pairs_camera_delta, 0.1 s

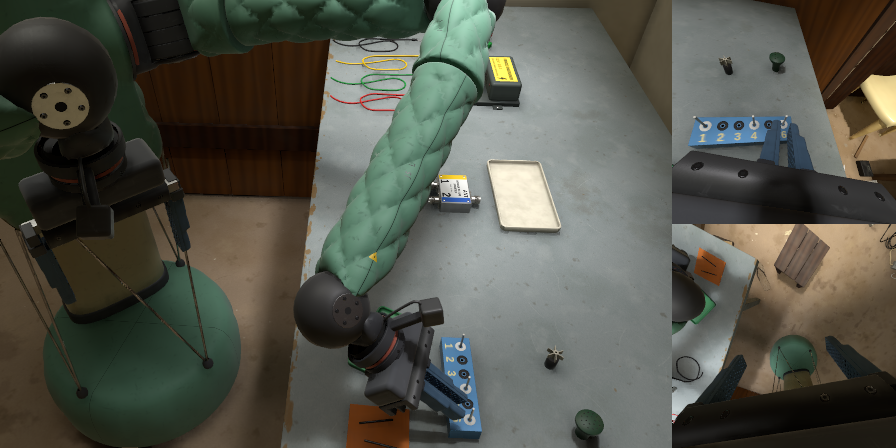R -213 39 574, 0 71 70, -81 41 -41, 110. L 148 225 712, 74 61 29, -29 67 -68, 11. Camera 713, 0 -71 -70

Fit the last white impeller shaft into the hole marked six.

R: position x=+0 y=+0 z=+0 rotation rx=+0.0 ry=+0.1 rz=+0.0 | L: position x=-17 y=-26 z=-18 rotation rx=+2.0 ry=-5.1 rz=+4.4
